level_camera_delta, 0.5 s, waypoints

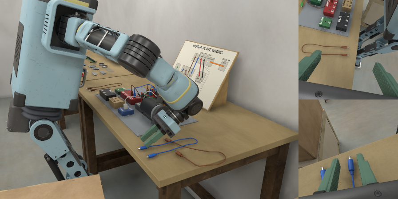R -13 484 868, -76 59 -26, -32 0 95, 33. L -397 268 1643, 32 71 -62, -88 -1 -47, 99. Base. Camera 518, 0 35 94, 100 0 0

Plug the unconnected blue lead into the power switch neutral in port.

R499523501499503502487 L500500500 B500500500
